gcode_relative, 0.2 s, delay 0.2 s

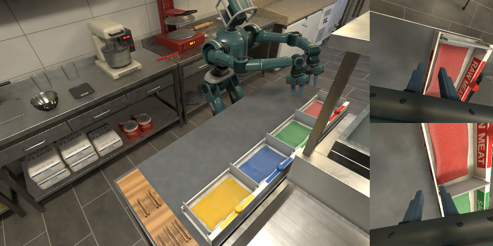R 627 -84 135, 27 0 -96, 96 1 27, 31. L 628 90 133, 26 0 -96, 96 0 26, 29. Base. Camera 1045 -1222 876, -62 43 -65, 63 77 -9

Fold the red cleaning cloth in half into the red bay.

T1 G91 G1 X-24.5 Y-5.4 Z9.4 A0.3 B2.6 C0.0 S89.4
T2 G91 G1 X-23.9 Y4.7 Z9.4 A0.2 B2.5 C0.0 S86.8
